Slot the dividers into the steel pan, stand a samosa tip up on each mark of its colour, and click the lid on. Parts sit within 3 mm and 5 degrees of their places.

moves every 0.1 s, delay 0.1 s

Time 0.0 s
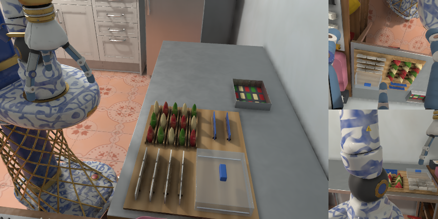C536 R436580392499600500543500590142t500418647i571541647m429541647e389501456

hold
R500497500
R500491500e500491500
R500482500e500482500
R500476500e500477500
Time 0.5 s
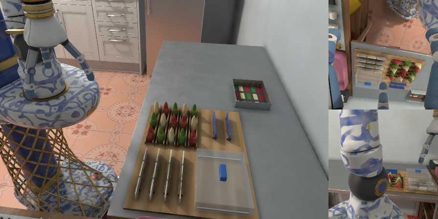C536 R436577392499600500543500590142t500418647i571541647m429541647e389500457

R500474500e500478500
R500476500e500478500
R500477500e500478500
R500479500e500478500
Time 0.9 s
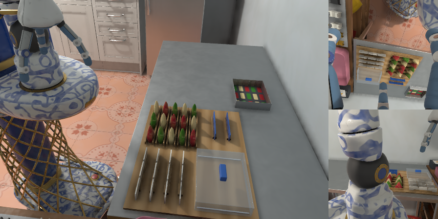C536 R436567392499600500543500590142t500418647i571541647m429541647e389491457

R500483500e501478499
R500491500e501485499
hold
hold
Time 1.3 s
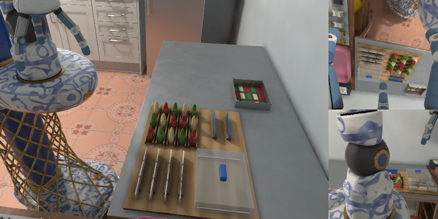C536 R436561392499600500543500590142t500418647i571541647m429541647e389482456

hold
hold
R496503494500503500500t500502500i499499500m501499500
R491508488500506500500t500507500i494497500m506497500
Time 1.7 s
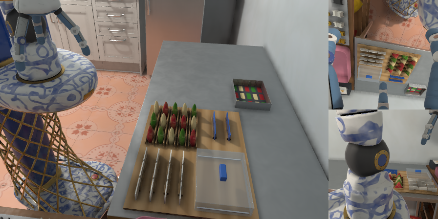C536 R436561392499600500543500590142t500418647i571541647m429541647e389482456

R483514479500511500500t500512500i490494500m510494500
R478518471500516500500t500511500i490495500m510495500
R475521467500518500500t500509500i491495500m509495500
R474522466499518500500t500506500i491495500m509495500
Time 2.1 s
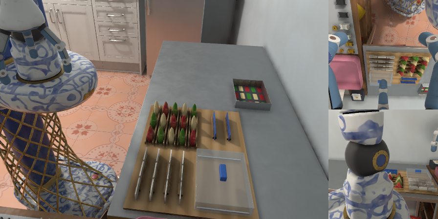C536 R428568382500600501559499581123t500430647i560535647m440535647e393482453

R473522466499519500500t500505500i491494500m509494500
R473522466499519500500t500505500i491495500m509495500
R474523465499518501500t500506500i491495500m509495500
R474522465499518501500t500507500i491495500m509495500
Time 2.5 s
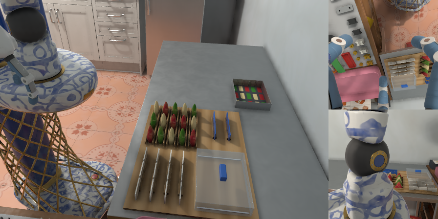C536 R417577368500600501578499562103t500437647i550529647m450529647e399483442

R474522466499519500500t500508500i490494500m510494500
R474522466499519500500t500508500i490494500m510494500
R474522466499518500500t500508500i490494500m510494500
R474522466499518500500t500508500i490494500m510494500
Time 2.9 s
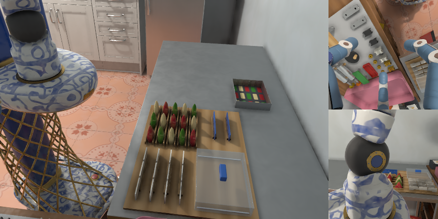C536 R406587354500600501592500539080t500447647i539523647m461523647e406487428

R474522466499518500500t500508500i489494500m511494500
R474522466499519500500t500511500i489493500m511493500
R474523466499519500500t500512499i489493499m511493499
R474523466499518501500t500512499i488493499m512493499
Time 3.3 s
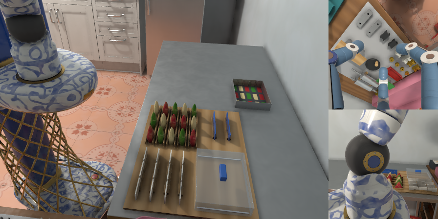C536 R395596340500600501599499513054t500458647i527516647m473516647e408494412

R474522466499518501500t500513500i490494500m510494500
R474522466499518500500t500512500i495498500m505498500
R475522466499518500500t500511500i496498500m504498500
R475522466499518500500t500509500i499500500m501500500
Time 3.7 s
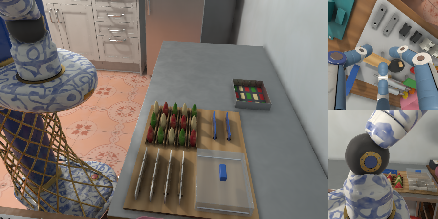C536 R383606326500600501599500487029t500473647i517510647m483510647e407506396

R475522466499518500500t500505498i490494496m510494496
R476521468499518500500t500501500i499499500m501499500
R482516475499514500500t500502500i499500500m501500500
R488510484498509500500t500508497i493496496m507496496
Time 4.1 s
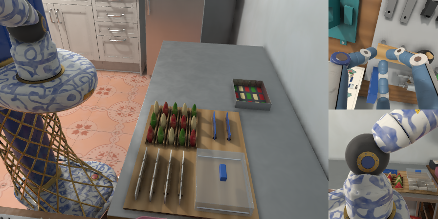C536 R373615312500600501592501462017t500479646i512507645m488507645e401520383

R495505492t500501501i502501501m498501501
R498502497499501500500t500501500i500499500m500499500
Rt500504499i495497498m505497498
Rt500501500i503502501m497502501
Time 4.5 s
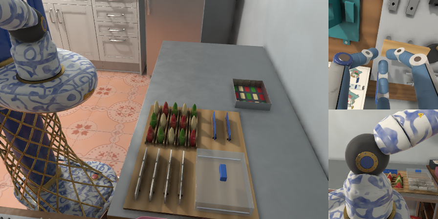C536 R371617309500600500590500457015t500482646i512507645m488507645e399525380

Rt500500501
hold
B501502501
B505508504
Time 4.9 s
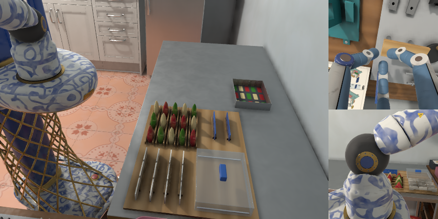C536 R371617309500600500590500457017t500483646i514508646m486508646e399525380

B510517509
B515527515
B520536520
B524543523
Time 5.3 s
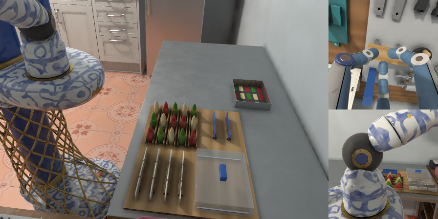C536 R383617314500600500592500460018t500483647i515509646m485509646e407525385

R501499501 B528549526
B530554529
B532559532
B533561533
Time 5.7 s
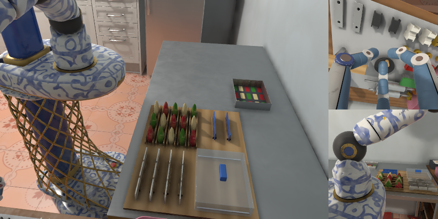C536 R415617329500600500594500467018t500483647i515509646m485509646e431525400

B534561533
B533560532
B531558531
B529554529
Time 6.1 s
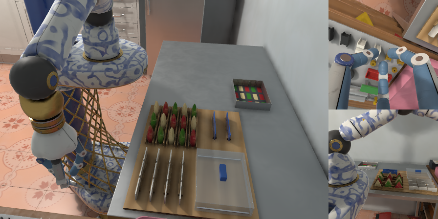C536 R451617350500600500597500476018t500483647i515509646m485509646e460525423

B527549527
B524542523
B520534519
B515526514
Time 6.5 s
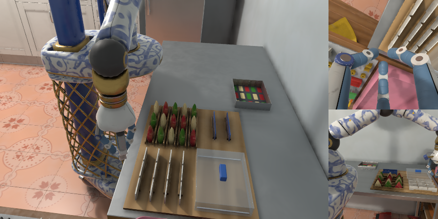C536 R477617369500600500599500484018t500483647i515509646m485509646e482525443

B509517509
B504507504
hold
hold
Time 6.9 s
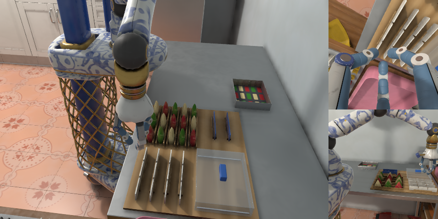C536 R485617376500600500599500486018t500483647i515509646m485509646e490525451

hold
hold
R501506501
R503513503
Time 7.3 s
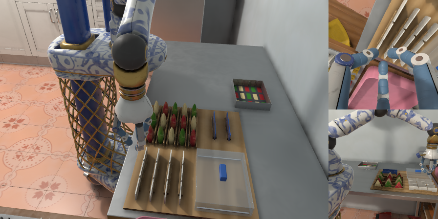C536 R484617375500600500599500486018t500483647i515509646m485509646e490525451

R506524507500499500500
R507533509500498500500
R506538507
R503536504
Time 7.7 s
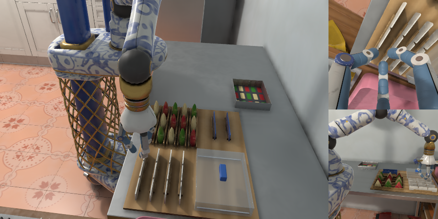C536 R487629378500600500599500488018t500483647i515509646m485509646e492528450

R501527502
R500517501
R500509501
hold
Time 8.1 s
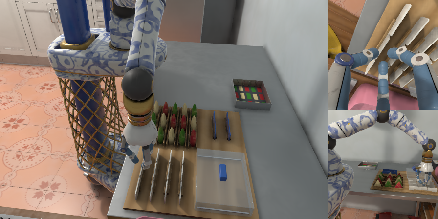C536 R487639379500600500599500488018t500483647i515509646m485509646e492533448

hold
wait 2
R501507499
R501514498t500503500i498499500m502499500
R500519499t500505500i497498500m503498500
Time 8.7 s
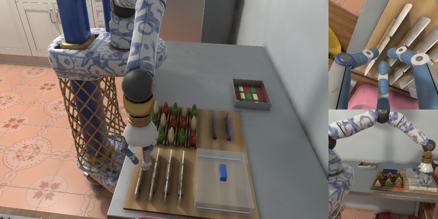C536 R488640379500600500599500488018t500483647i515509646m485509646e492534448

R500517500t500505500m504498500
R500511500t500505500i496498500m504498500
Rt500505500i496498500m504498500
Rt500505500i496498500m504498500
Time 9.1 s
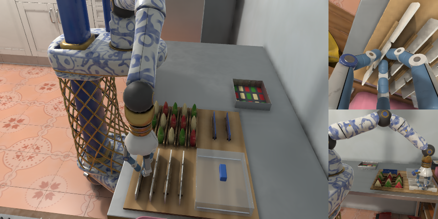C536 R488647378500600500599500488010t500488647i512507646m489507646e492538446

Rt500500499i496497500m504497500
Rt500499500i496497500m499500500
Rt500499499i495496499
Rt500501499m501499499
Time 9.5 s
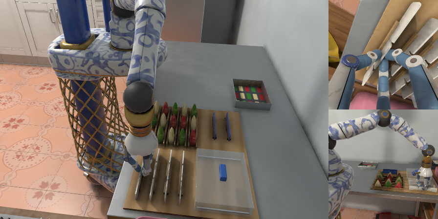C536 R488647378500600500599500488005t500488647i508506647m491506647e492538446

Rt500510495i489493493m512492493
R500498500t500519490i480488485m523486485
R500491500t500524485i474484477m528484477
R500481500m526485479
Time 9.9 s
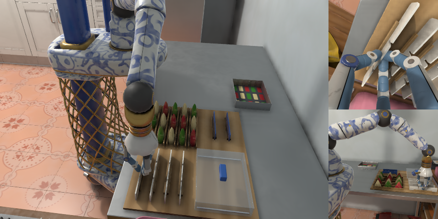C536 R488647378500600500599500488000t500490646i505504646m494504645e492538446

R501467501t500522486
R503458503e505475514
R515463514
R529476526
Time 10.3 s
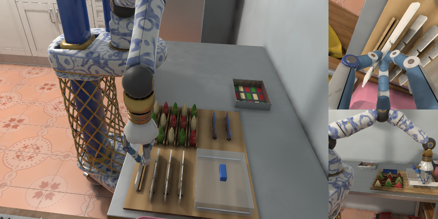C536 R488635379500600499599500488000t500491646i505504646m495504645e493531449

R538489535
R541496539
R543499540
R543500539
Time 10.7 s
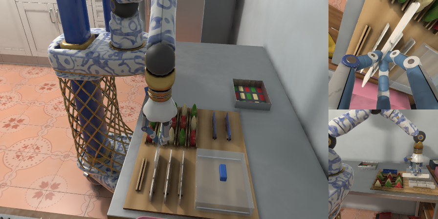C536 R502628392500600499599500488000t500491646i505504646m495504645e501520460

R543500539501500501500
R543500539
R543500540
R543500539e521495529
